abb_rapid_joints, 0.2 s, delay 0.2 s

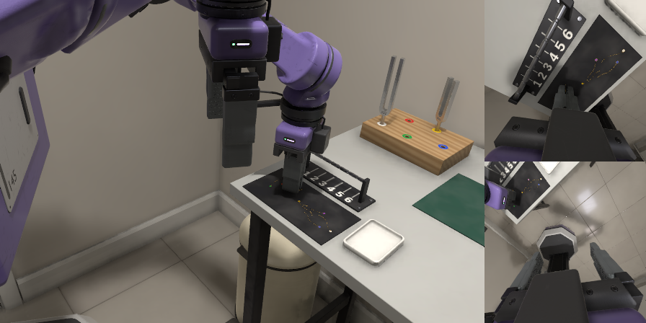R joints 151 44 63 110 -7 -117 96, 391 -163 966, 0 0 -100, 0 -100 0, 94. L joints 119 6 57 75 -28 -86 42, 539 0 764, 0 0 -100, -61 -79 0, 4. Torso joints 519. Base. Camera 314 -558 1186, 20 82 -54, 98 -21 5
T_ROB_R: MoveAbsJ [150.8,44.2,62.7,109.7,-6.5,-116.8,96.0], vmax, fine, tool0;
T_ROB_R: g_MoveTo 94.0;
T_ROB_L: MoveAbsJ [118.6,5.8,56.5,75.2,-27.8,-85.5,41.7], vmax, fine, tool0;
T_ROB_L: g_MoveTo 3.7;
Set_torso [518.5];
Set_base [0.0,0.0,0.0];

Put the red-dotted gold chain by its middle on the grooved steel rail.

T_ROB_L: MoveAbsJ [118.5,5.7,56.5,75.1,-27.8,-85.6,41.7], vmax, fine, tool0;
T_ROB_L: g_MoveTo 0.7;
Set_base [0.1,0.0,0.0];
